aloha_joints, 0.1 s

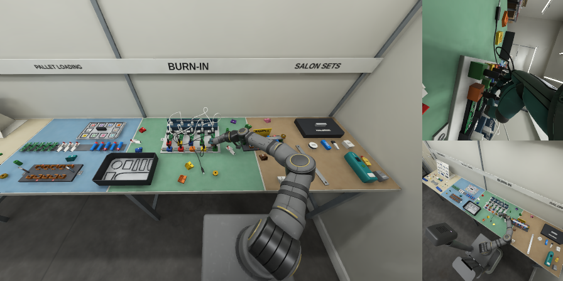R joints 42 83 67 79 -5 36 -152, 610 150 48, 69 41 -60, -47 88 6, 4, tips 11 27 90, 15 49 92, 6 37 53. Torso joints 548. Base. Head 0 48. Camera 18 158 698, 67 0 -74, 0 -100 0
[0.734, 1.452, 1.176, 1.382, -0.087, 0.629, -2.661, 0.04, 0.011, 0.027, 0.090, 0.015, 0.049, 0.092, 0.006, 0.037, 0.053, 0.548, 0.000, 0.000, 0.000, 0.000, 0.839]

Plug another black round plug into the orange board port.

[0.738, 1.440, 1.184, 1.388, -0.084, 0.631, -2.655, 0.09, 0.012, 0.024, 0.090, 0.015, 0.053, 0.092, 0.006, 0.037, 0.055, 0.548, 0.000, 0.000, 0.000, -0.001, 0.839]
